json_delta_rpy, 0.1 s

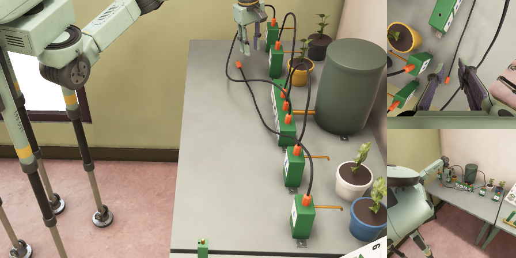R 705 325 149, 14 -3 -99, -69 -72 -7, 30. Base. Camera 939 -894 905, -25 70 -67, 95 33 -1

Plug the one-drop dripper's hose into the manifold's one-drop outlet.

{"arm": {"position": {"x": -3.0, "y": 14.2, "z": -18.5}, "rotation": {"roll": 0.8, "pitch": 1.9, "yaw": -3.7}}}
